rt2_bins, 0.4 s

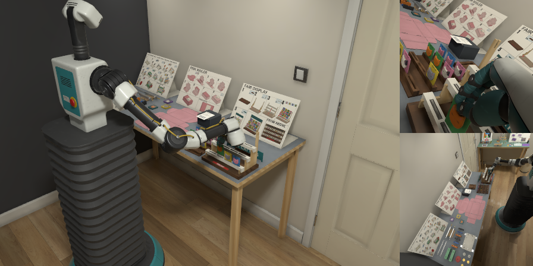R 479 -380 931, 12 45 -88, 70 59 40, 0, tips 16 43 124, 24 52 125, 7 51 125, -10 43 56, -22 42 51. Base. Camera -739 -1296 1798, 67 58 -47, 65 -76 0

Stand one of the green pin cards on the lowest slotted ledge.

0 127 128 128 128 128 128 255 128 128 128 128 128 128 128 128 128 128 128 128 128 128 128 128 128 128
